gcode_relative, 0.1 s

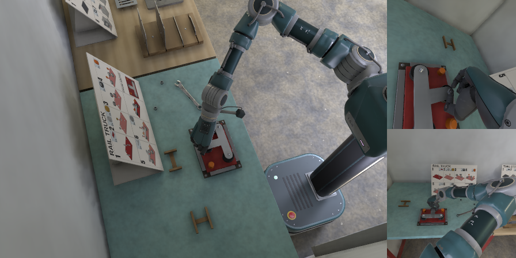R 547 -160 53, 1 -1 -100, 61 79 0, 8, tips 18 31 107, 18 63 108, 7 44 73, -10 40 65, -22 39 59. Base. Camera 730 291 1245, -12 -40 -91, -96 29 0

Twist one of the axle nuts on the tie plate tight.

G91 G1 X-0.2 Y0.5 Z-0.1 A0.1 B0.0 C6.6 S7.1
